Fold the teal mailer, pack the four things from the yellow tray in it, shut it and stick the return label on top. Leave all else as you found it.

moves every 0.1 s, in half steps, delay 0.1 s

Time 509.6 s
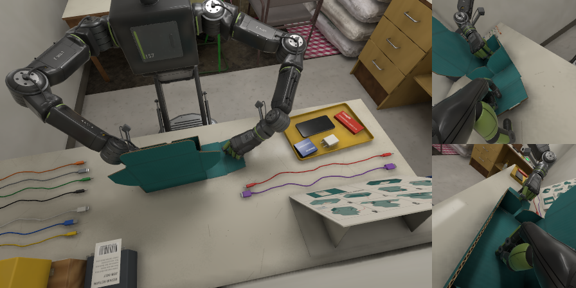C558 R440680343501600501598498519000t514549620i523542623m505536620r490541561l478540555e358600368 L506685359487599496596514526029t516484607i516422608m506456574r490460566l479460560e559624432

L458482488499500504500t499507511i499492514
L469464491498500508500t500509513
L473446492498500508500t500506509i500495507
L473430492498500508500t497503504
L465420490498500506500t498500502e499472487
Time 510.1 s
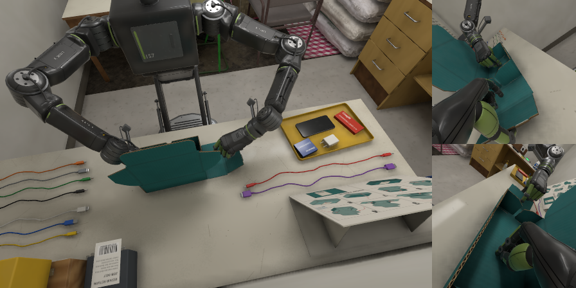C558 R440680343501600501598498519000t514549620i523542623m505536620r490541561l478540555e358600368 L497674356481598495595519526044t515494621i515413622m506456574r490460566l479460560e558622430

L455420489t499499500e495470480
L444426486e488468468
L434432483t500498499
L424444483t500497499
L419458479t500497499
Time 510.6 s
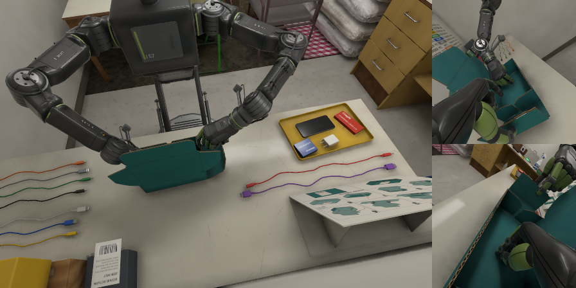C558 R440680343501600501598498519000t514549620i523542623m505536620r490541561l478540555e358600368 L481654353480598495594520526044t513494620i515412622m506456574r490460566l479460560e554614421

L415476478
L415492478t500498499
L420502481e458494451
L430504482t499498499e463492461
L460502489
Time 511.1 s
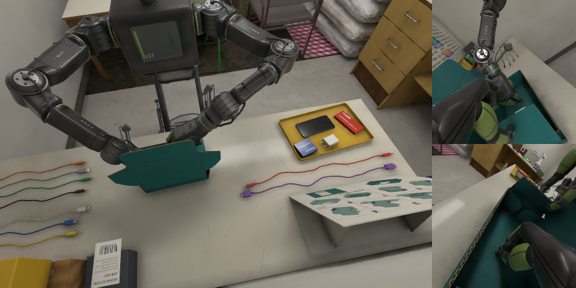C558 R440680343501600502598498519000t514549620i523542623m505536620r490541561l478540555e358600368 L459652347480598495594520526042t513492619i515412622m506456574r490460566l479460560e543612407

L488502499t499498499
L500500500t499498499
hold
L508500502t498499500
L545498511t498499500
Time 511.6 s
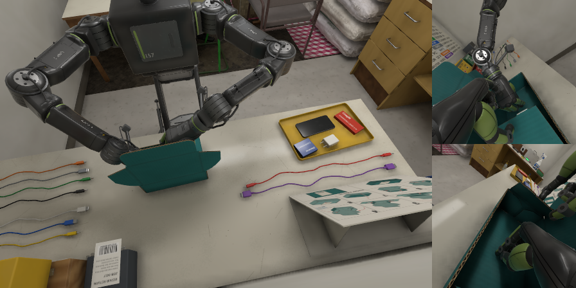C558 R440680343502600502598498519000t514549620i524542623m505536620r490541561l478540555e358600368 L457652347480598494594520526040t512490618i515412622m506456574r490460566l479460560e543612407

L584496520
L603500525e553504563
L605504526t501503502i500496503e547504563
L601508525t503509506i500492504e539504559
L598506522502500499500t504507506i500496503
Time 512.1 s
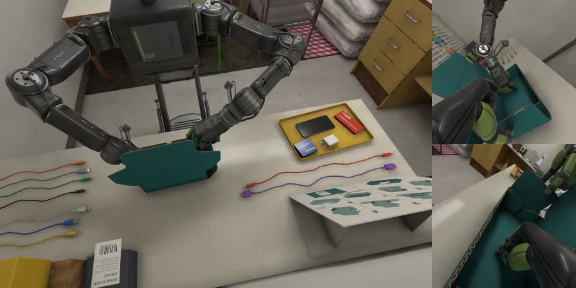C558 R440680343501600502598498519000t514549620i523542623m505536620r490541561l478540555e358600368 L483652353480598494594521526046t512493621i515407625m506456574r490460566l479460560e555613422

L595494523504500495500t503516503i500488499
L593476522503502490500t503514500i501489498
L595484523503502490500t502512499
L589498523502500492500t500506499e516490538
L556504516e510490524
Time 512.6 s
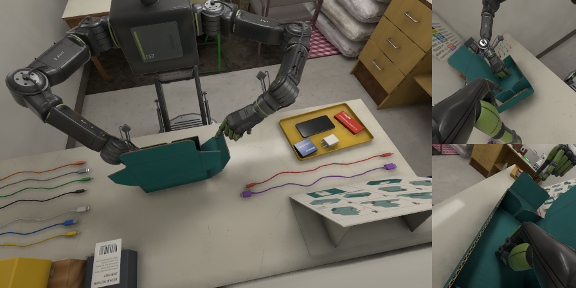C558 R440680343501600501598498519000t514550620i523542623m505536620r490541561l478540555e358600368 L510650360486599496596514526071t516511623i516394624m506456574r490460566l479460560e562612435

hold
L501502498
hold
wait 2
Lm500500502
Li503500501m499497518
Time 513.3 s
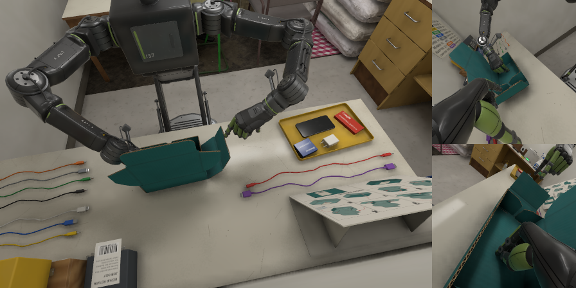C558 R440680343501600501598498519000t514550620i523542623m505536620r490541561l478540555e358600368 L512651360487599496596514526071t515512623i516394624m506456575r490460566l479460560e562611436

Li506500501m498481539
Li507500501m499449546
Li505500500m501446532
Lm502463512
Lm501479501
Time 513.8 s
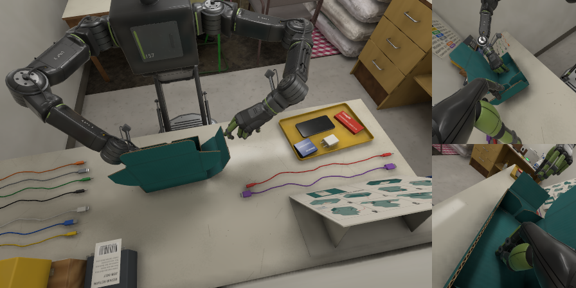C558 R440680343501600501598498519000t514550620i523542623m505536620r490541561l478540555e358600368 L512651360487599496596514526096t515512623i523397625m506403626r490460566l479460560e562611436

hold
Lm500494499
Lt500495501i501501500m500502499
L504512501t500491502i501500500m500502500
L510528503t500494501m500502500
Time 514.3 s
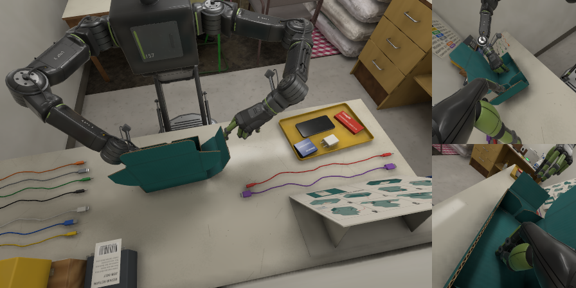C558 R440680343501600501598498519000t514550619i523542623m505536620r490541561l478540555e358600368 L512652360487599496596514526094t515508624i524401626m506396625r490460566l479460560e562611436

L510536501t500496500i500499499m500505500
L504536499i500500499
L488534497t500499500i500500499m500505500
L475530493t500496500i500501498m500505500
L465516492t500494500i500503498m500505500
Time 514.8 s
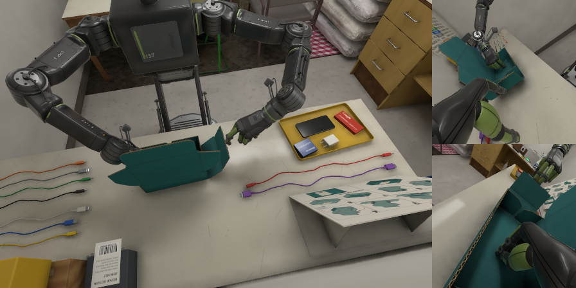C558 R440680343501600501598498519000t514550619i523542623m505536620r490541561l478540555e358600368 L511661360487599496596514526084t515503624i523404627m506403625r490460566l479460560e562615436

L457498490i500495498m500505500
L448480485m500501500
L440468483t500487501i500504501m500507500r500500498l500500499
L436472484t501476499i499515501m500512499r500500497l500500497e485486465
L436484484t502462495i499522501m500519498e483490464
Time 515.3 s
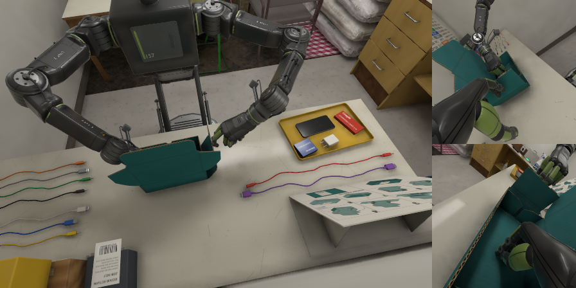C558 R440680343501600501598498519000t514550619i523542623m505536620r490541561l478540555e358600368 L497657357487599496596513526061t515487625i523409627m506413625r490460565l479460558e559614428

L434492483t503461489i499523498m500521496r500500497l501500497e481496463
L434498483i499520496m500518496r500500497l501499498e478498460
L440500485t498524504i501498499m501494502r500500502l500500502
L448500487t497533508m501486505r500499504
L458504488m501482505l500500502
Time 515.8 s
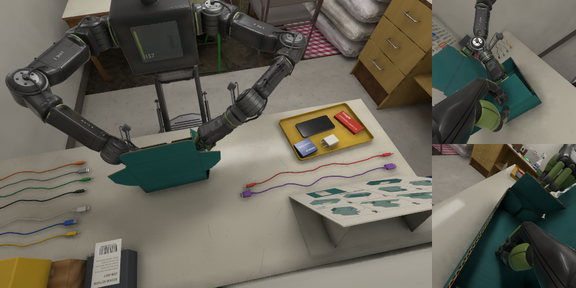C558 R440680343501600502598498519000t514550619i523542623m505536620r490541561l478540555e358600368 L480656353487599496596513526034t516474623i523424625m506425625r490460564l479460558e553613419

L467510491t499507501i501501500m500493502r500500502l500500501
L477516493m500498501l500500501
L481518495i500503500m500500501
L481520495m500500501
L482524497t500499500i500501500m500502500l501501501
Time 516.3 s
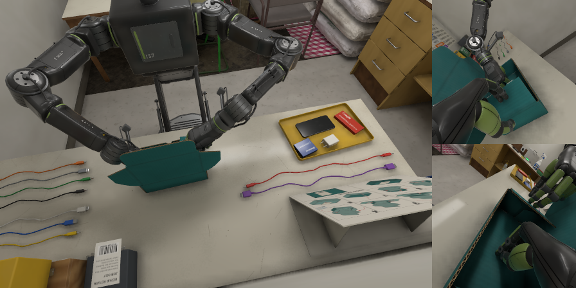C558 R440680343501600501598498519000t514550619i523542623m505536620r490541561l478540555e358600368 L473660351487599496596514526042t515481624i524425625m506423626r490460566l478460559e549615414

L488532497t501496500i500502500m500502499l501501500
L493542494t501491499i500504500m500504499r500500497l501500498
L497542495502500499500t500499500i500501500m500501500r500500499l501500500e493510494
L497534497503500497500t500501500m500500501r500500501l500500501
L497520497
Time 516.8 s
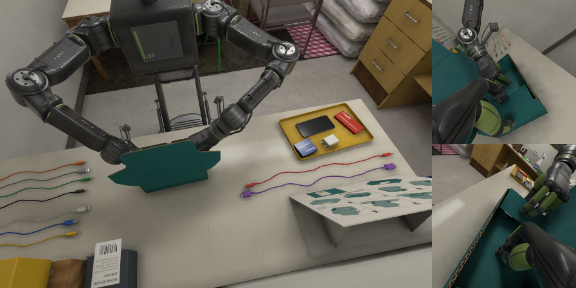C558 R440680343501600501598498519000t514550619i523542623m505536620r490541561l478540555e358600368 L471669350488599497596513526039t515481625i524427625m506427625r490460565l479461559e547618413

L499510498i500499500m500499501r500500501
Lt500498500
Lt500497500
Lt500498500i500503500m500501500
L502504501497498495500t500499500i500505500
L503508503494498492500i500508500
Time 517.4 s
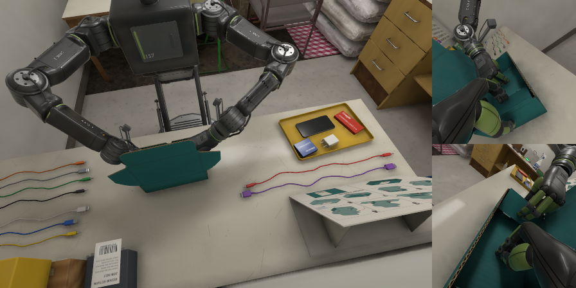C558 R440680343502600501598498519000t514550619i523542623m505536620r490541561l478540555e358600368 L471670350489599497596512526040t515482625i524428625m507426626r490460566l479461560e547618412

L505510504492500492500t500494499i500501500m500503499r500500499
L506510502493500490500t501490499i500500499m500504499r500500498l500500499
L506508502494500492500t501489499i500500499m500505499l500500498
L506506502495500495500t500493499i499503499r500499498
L506506502497500495500t500494499i499505500m500504499r500499498l500500498
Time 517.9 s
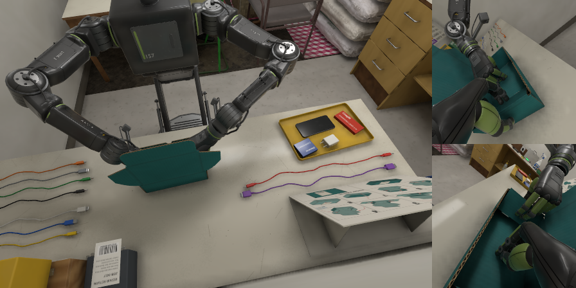C558 R440680343502600501598498519000t514550619i523542623m505536620r490541561l478540555e358600368 L473672350496599490596506526031t515476624i524430625m507430625r490460565l479461559e548617413

L504504501499500496500t500494499i499506500m500505499
L504504501499498496500t500494499i500506499m500506499r500500498
Lt501493499i500507499m499506499l501499499
L504502501501500496500t501492498i499508498m499506498
L504502501t501491498m500506498l500499499
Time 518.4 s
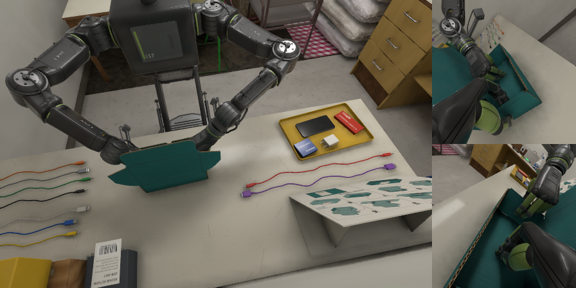C558 R440680343502600502598498519000t514550619i523542623m505536620r490541561l478540555e358600368 L474673351500599489596503527021t515471623i524434625m506434625r490459562l479460557e548616413

L506502500t501490498i499508498m500507498r500500499l500500499
L506502500501500498500t501490498i499509498m500507498
L506502502t501489497i499510497m499509497
L506502502501500498500t501488497i499512497m499511496r500499499l500500499
Rt494496500 Lt501487496
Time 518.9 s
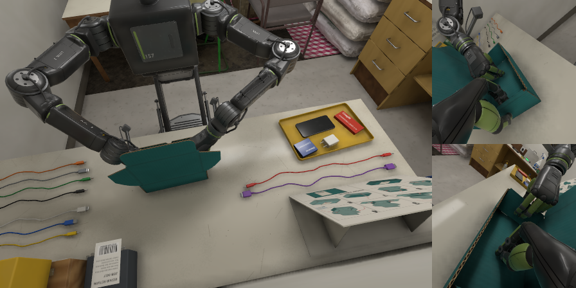C558 R440680343502600502598498519000t514550619i524542623m505536620r490541561l478540555e358600368 L474673351502599490596501526018t515468623i523435625m506434625r490459561l479460555e548616413

L506502500501500498500t502487496i499513496m500512496
Lt502486496i498513496r500500499
Lt502485495m500512495
Lt502484495i498514496m499512495l501499499
Lt502483494i498514495m499513494
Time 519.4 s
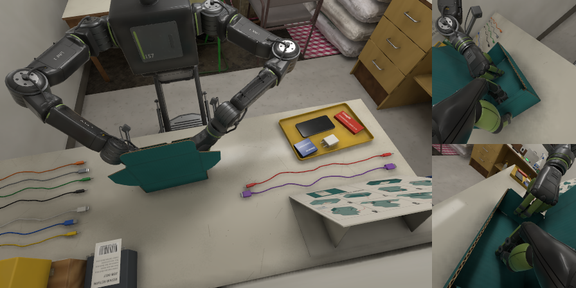C558 R440680343502600502598498519000t514549619i524542623m506536620r490541561l478540555e358600368 L474674351503599490597500526016t515467623i524436625m506435625r490459560l478460555e548616413

hold
Lt502482494i498515495m500514494r499499499l500500499
L506506500t502481493i498516494
L506512500t503480492m499515493
L506514500
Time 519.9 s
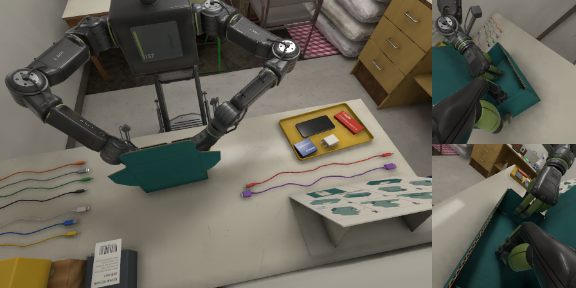C558 R440680343502600502598498519000t514549619i523542623m506536620r490541561l478540555e358600368 L475674351503599490597500526014t515466623i524437625m507436625r490458559l478459553e548616413

Ri506509503 L504516499t503479492i497516494m499515493r500500499
L504516499
L504518499t503478492i498517494m500515493r500500499l500500499
Lt503477491
Lt503475490m499515493r500500499l500499499
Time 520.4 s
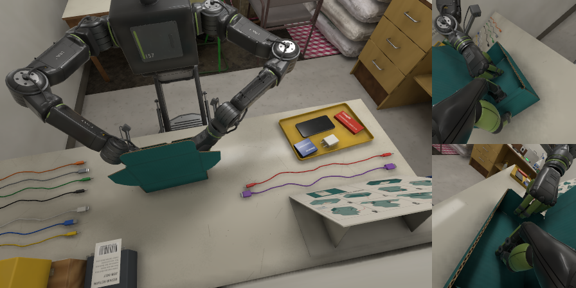C558 R440680343502600501598498519000t514550619i523542623m506536620r490541561l478540555e358600368 L475674351503599489597500526011t515465622i524439624m507438624r490457558l478459553e548616413

Lt503474489i497516493
hold
Lt504473488i496517493m498515492r500500499
Li497515494m498514493
L504520499t503480493i498511496m499511495r500500499l500500499
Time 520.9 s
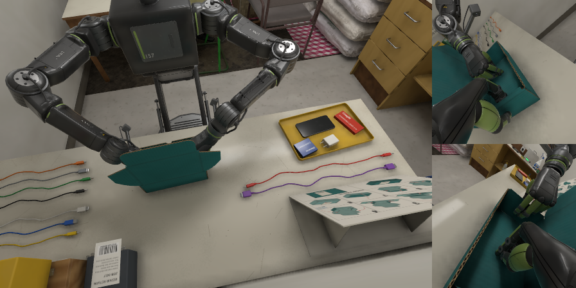C558 R440680343502600501598498519000t514550619i523542623m506536620r490541561l478540555e358600368 L475675351503599489597500526010t515465622i523439624m506439624r490457557l478458552e548616413

R496528505 L505526497t502487496i499508497m500508496r500500499
L505532497t502488496i499505498m500505498
L507532498t502491497i500504499m500503499
L509534498t501492498i500502500m500501500
L509536498t501493498i500501500
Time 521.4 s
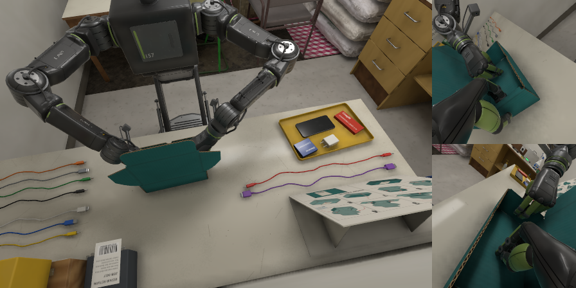C558 R440680343502600501598498519000t514550619i523542623m506536620r490541561l478540555e358601368 L474675351503599488597500526012t515467623i523440624m506440623r490456555l478458551e548617413

L509538498t501494499
L511538499m500500501
L511540499t500494499i499500500
Li500499500
Lt500494499
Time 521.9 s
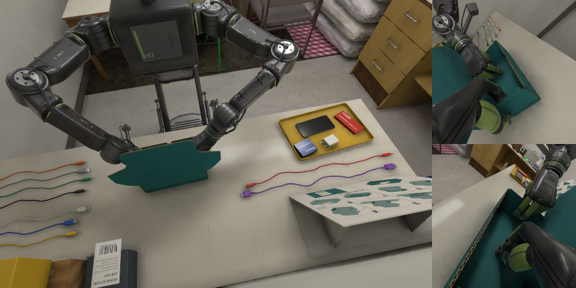C558 R440680343502600501598498519000t514550619i524542623m506536620r490541561l478540555e358601368 L474676350504599486597500525015t516470624i523440624m506439624r490457553l478458551e548617413

Lm500500499
hold
L512538501
hold
Lt500493498i500501500
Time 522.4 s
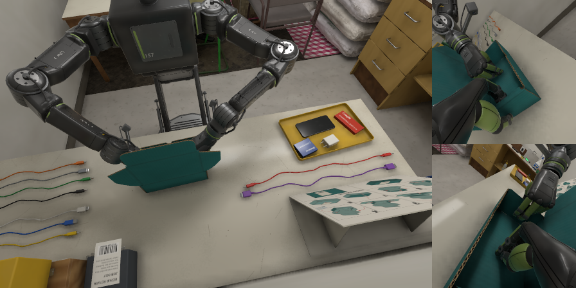C558 R440680343502600501598498519000t514550619i524542623m506536620r490541561l478540555e358601368 L474676350504599486597500525016t515470624i523439624m506439624r490457553l478458551e548617413

L512534501t501482494i499507498m499506498r500500504l501500502
L514530502509498505500t503468486i498513495m499512494
L514526502t504463482i498516494m499515493l501500501
L514524502t505462481i498514494m499513494
L512520501507498506500r500500502l500500499
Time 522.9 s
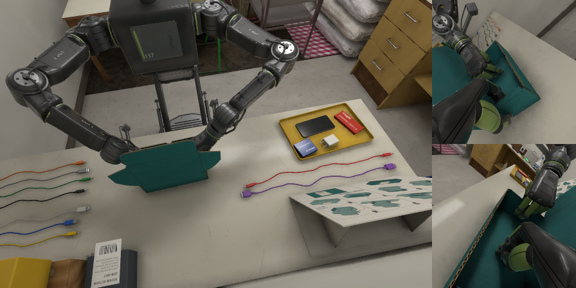C558 R440680343502600501598498519000t514550619i524542623m506536620r490541561l478540555e358601368 L474676350504599486597499525006t515468623i522446622m506446621r490456555l478458552e548617413

L514516502506496508500t505463481i498511495
L513512504506496510500m501510495
L512508503r500501500
L512508501506496508500i499512495
Lm499511494
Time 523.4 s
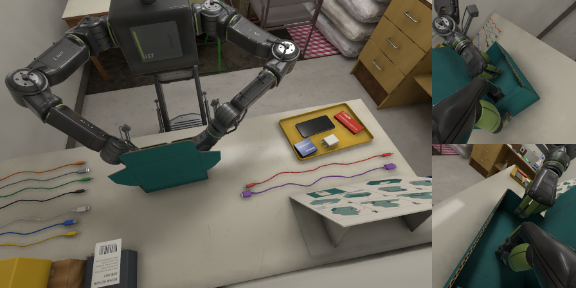C558 R440680343502600501598498519000t514550619i524542623m506536620r490541561l478540555e358600368 L474675351502599487597501524005t515467623i521446622m507446622r490456556l478458551e549617414

hold
hold
L512508501505496505500
L512506501505496504500
L510506501506496502500
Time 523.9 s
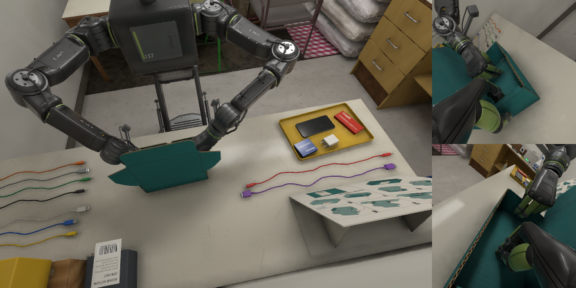C558 R440680343502600501598498519000t514550619i524543623m506536620r490541561l478540555e358600368 L475675351503599487597500525005t515467623i522447623m506446622r490456556l478458551e548617414

L508504500
L508502502505496504500
L506502502506496502500
L506500502
L506500502504496501500
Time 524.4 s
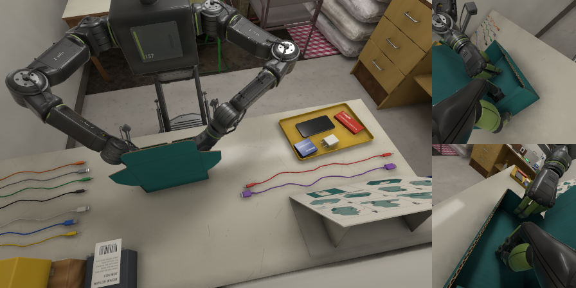C558 R441680343502600502598498519000t514550619i524543623m506536620r490541561l478540555e358600368 L475675351505599489597498525004t515466623i522446623m506446622r490456555l478459551e548616413

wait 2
Lt506465482m499511493
L506504500
L506510500
L506516500
L506522500
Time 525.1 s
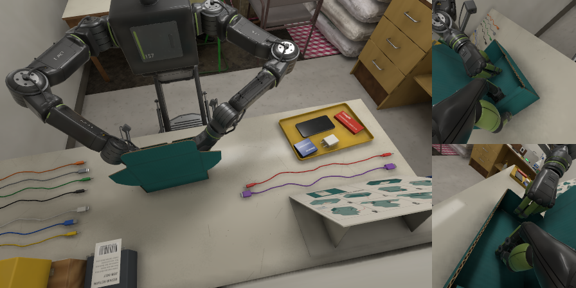C558 R441680343502600501598498519000t514550619i524543623m506536620r490541561l478540555e358601368 L475676351506599488597497525004t515466623i522447623m506447621r490456555l478459551e548616412

L507528498
L509532498t505464481m499509495
hold
L509532498
hold
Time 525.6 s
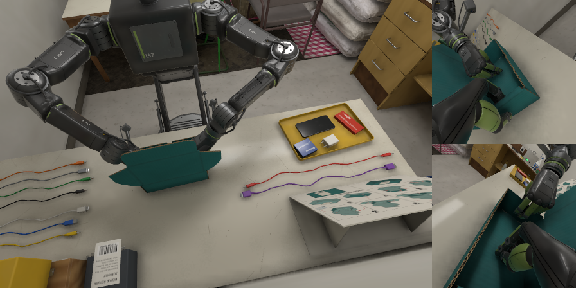C558 R441680343502600501598498519000t514550619i524543623m506536620r490541561l478540555e359601368 L475676350507599488597497525004t515467623i522448622m504447621r490457554l478458551e547617412

hold
L509536498t504469486i499507497m501506497
L509540498t503474489i500504498m501503498
L509542498t502477491i500502499m501502499
Lt502480493i500501500m501501500
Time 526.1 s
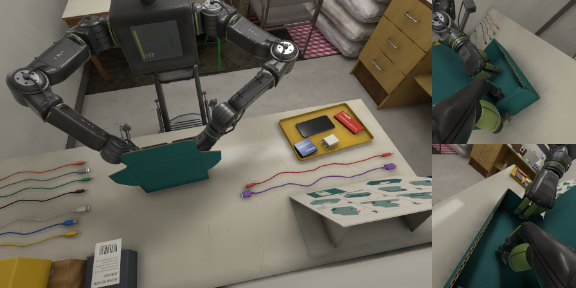C558 R441680343502600501598498519000t514550619i524543623m506536620r490541561l478540555e359601368 L475676350507599487597497525005t515468623i522448622m505447621r490457554l478458551e547617412

L510542501t502481494i500501500m500500501
Lt501483494i501500500m500499501
L510542501t501483495
Lt501484495i500499500
hold
Lt501485495
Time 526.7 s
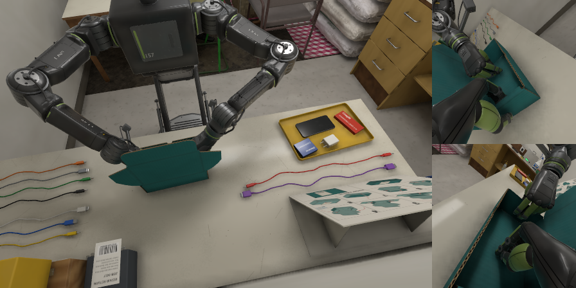C558 R441680343502600501598498519000t514550619i524543623m506536620r490541561l478540555e359601368 L475676350507599487597497526007t516469624i523446623m506446622r490457553l478458551e547617412

hold
Lt501485496m501500500
hold
hold
Lm499500500
L510536501509498507500t502475491i499505498m499505498r499500504
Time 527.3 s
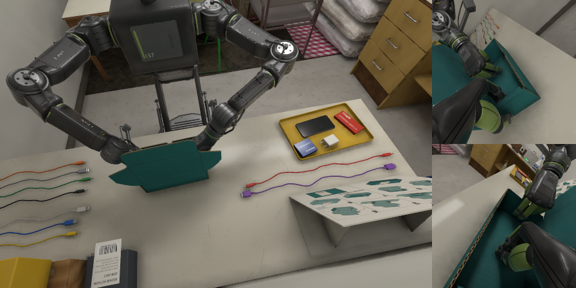C558 R441680343502600501598498519000t514550619i524543623m506536620r490541561l478540555e359601368 L475676350507599487597497526009t516469624i523445623m507445622r490457553l478458551e547617412

L512526501507498510500t504463482i498512495m499511494
L512518501505498512500t505461481m499511494r500500503
L510512501505498512500t505460480i498512495m499511494r500500502
L510508501
L508506500505496512500
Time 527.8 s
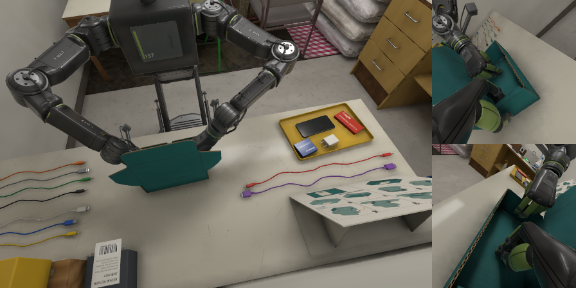C558 R441680343502600501598498519000t514550619i524543623m506536620r490541561l478540555e358601368 L475676351503599487597500525003t515467624i521449622m505448621r490456555l478458551e548618414

Li499512494m500511494
L509506498
hold
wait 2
Lt506461479
hold
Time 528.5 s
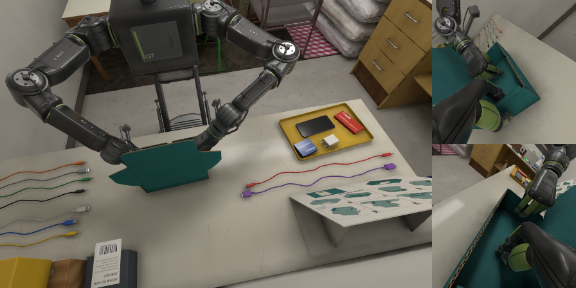C558 R441680343502600501598498519000t514550619i524543623m506536620r490541561l478540555e358600368 L475675351501599487597502525003t515467624i523449623m506448622r490456556l478458551e549618414

hold
L508510500
L507516498
L507520498
L509526498
L509532498
L509536496
L509538496
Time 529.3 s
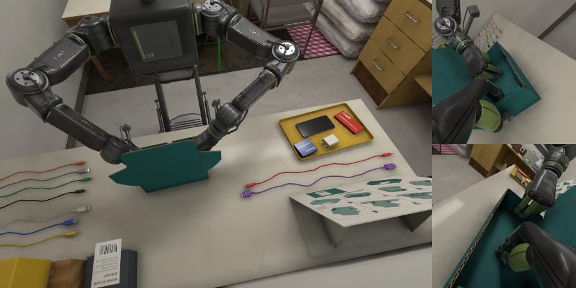C558 R441680343502600501598498519000t514550619i524543623m506536620r490541561l478540555e359601368 L475676350501599485597502525003t515468624i523450622m506449622r490456555l478458551e549619414

hold
hold
L509540498t504466484i498507497m500506496
L509544498t503470488i499504498m500504498
Lt502474490i499502499m500502499
L511546499t502476491i499501499m500501499
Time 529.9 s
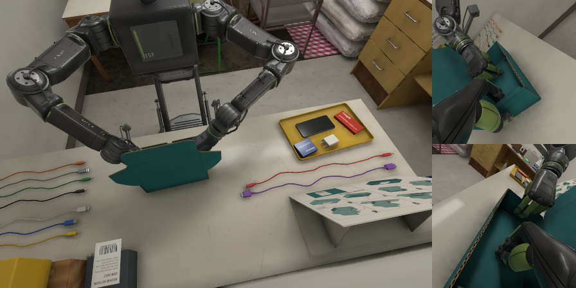C558 R441680343502600501598498519000t514550619i524543623m506536620r490541561l478540555e359601368 L475676350501599485597502525004t516469624i523450622m506449622r490456555l478458551e548619414

Lt502478493i499501500
Lt502479493i500501500m499500500
L511546499t501480493i501500500
Lt501480494m500500501
Lt501481494
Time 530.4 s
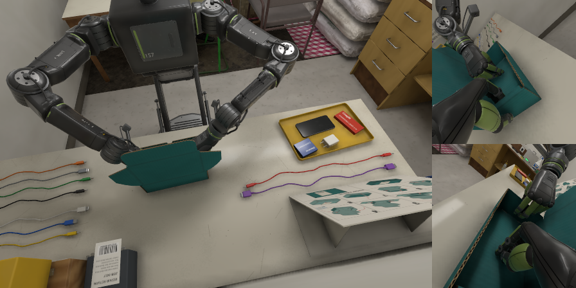C558 R441680343502600501598498519000t514550619i524543623m506536620r490541561l478540555e359601368 L474676350501599485597503525006t516469624i523449623m505448622r490456554l478458551e548619414

Li499500500
Lm500500499
hold
Lt501482495
Lm500501500
